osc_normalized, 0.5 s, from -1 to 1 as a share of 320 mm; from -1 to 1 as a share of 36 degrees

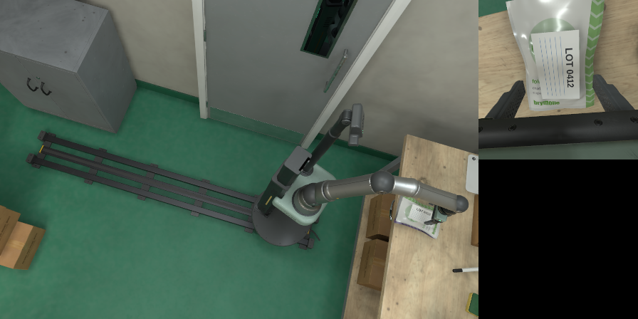R 540 249 113, 0 0 -100, -24 97 0, 94. Base. Camera -108 -639 1828, -14 30 -94, 80 59 7

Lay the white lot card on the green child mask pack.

[-0.001, 0.000, 0.257, 0.000, 0.000, 0.000, -0.70, 0.000, 0.000, 0.000]
